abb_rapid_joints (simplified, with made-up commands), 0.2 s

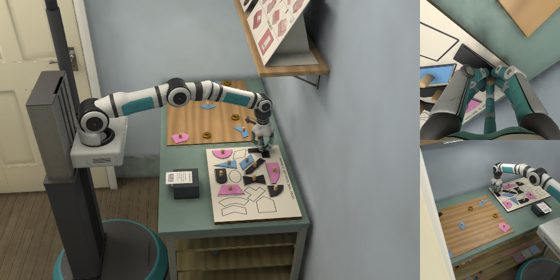R joints -11 75 37 -2 63 26, 808 141 41, 8 -2 -100, 97 -24 8, 16, tips 0 -17 146, 16 -5 147, 10 13 148, -9 13 146, -15 -4 147. Torso joints 673. Base. Camera 432 -1518 1353, 5 80 -60, 100 -7 -1
MoveAbsJ [-11.3,75.2,37.3,-2.3,63.1,26.0], v10, fine, tool0;
g_MoveTo 16.5;
Set_thumb [0.0,-16.5,146.4];
Set_index [16.0,-4.9,147.0];
Set_middle [9.5,13.2,147.5];
Set_ring [-9.0,13.0,146.3];
Set_little [-14.8,-4.3,146.6];
Set_torso [672.8];
Set_base [0.0,0.0,0.0];

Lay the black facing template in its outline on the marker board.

g_MoveTo 34.7;
Set_thumb [0.0,-25.3,146.0];
Set_index [24.2,-7.5,146.5];
Set_middle [15.3,20.9,146.0];
Set_ring [-15.2,20.2,145.8];
Set_little [-24.5,-7.9,146.1];
